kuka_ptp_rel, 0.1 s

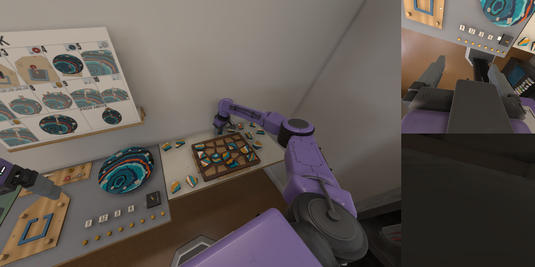R joints 82 52 85 67 -65 -84 22, 615 -397 21, 11 4 -99, 29 -96 0, 47. L joints 156 68 53 122 -14 -125 93, 373 276 312, 0 0 -100, 0 -100 0, 94. Torso joints 776. Base. Camera 123 -35 632, 62 -30 -72, -43 -90 0

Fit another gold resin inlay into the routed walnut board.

R: GRIP(29.0)
